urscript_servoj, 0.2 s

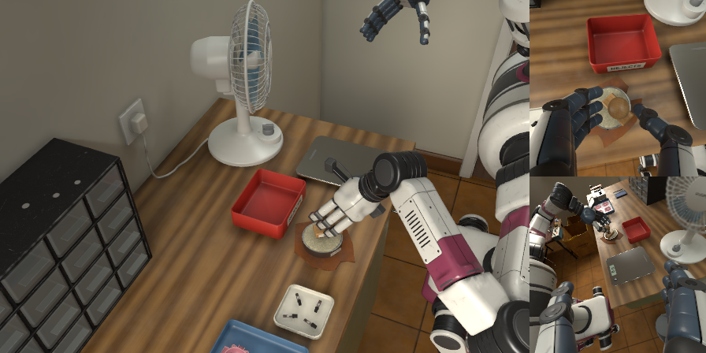R joints 153 54 79 113 -34 -56 74, 482 -65 294, 8 78 -62, 96 -23 -16, 126, tips 0 -75 145, 23 74 147, 0 74 147, -23 74 147. L joints -32 83 -108 140 85 78 -58, 488 367 92, 57 -11 -82, -20 -98 -1, 43, tips 0 31 145, 23 -30 146, 0 -30 147, -23 -29 146. Torso joints 118. Camera 263 1081 904, 34 -65 -68, -91 -42 -5
servoj([2.6712, 0.9393, 1.3761, 1.9788, -0.5864, -0.9750, 1.2929]) # right
rq_move(0) # right
set_thumb([0.000, -0.075, 0.145]) # right
set_index([0.023, 0.074, 0.147]) # right
set_middle([0.000, 0.074, 0.147]) # right
set_ring([-0.023, 0.074, 0.147]) # right
servoj([-0.5580, 1.4451, -1.8831, 2.4376, 1.4766, 1.3621, -1.0040]) # left
rq_move(167) # left
set_thumb([0.000, 0.031, 0.145]) # left
set_index([0.023, -0.030, 0.146]) # left
set_middle([0.000, -0.030, 0.147]) # left
set_ring([-0.023, -0.029, 0.146]) # left
set_torso([0.118])

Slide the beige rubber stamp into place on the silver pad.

servoj([-0.5542, 1.4312, -1.8800, 2.4475, 1.4759, 1.3586, -0.9847]) # left
rq_move(166) # left
set_thumb([0.000, 0.032, 0.144]) # left
set_middle([0.000, -0.030, 0.146]) # left
